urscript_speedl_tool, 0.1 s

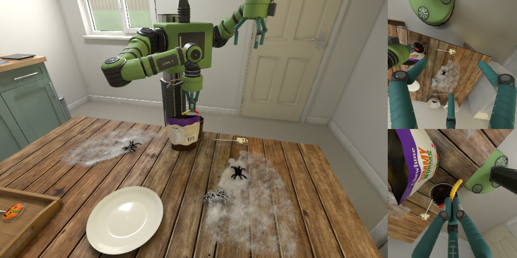R -6 355 734, -1 100 1, -83 -1 55, 5. L 213 106 757, 0 100 0, 84 0 54, 102. Camera 1253, 0 53 85, 100 0 0

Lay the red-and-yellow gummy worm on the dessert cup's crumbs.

speedl(in_tool([0.011, -0.045, 0.010, 0.02, -0.02, 0.18]), a=5) # right
rq_move(241) # right
speedl(in_tool([0.000, 0.000, 0.000, 0.00, 0.00, 0.00]), a=5) # left
rq_move(0) # left
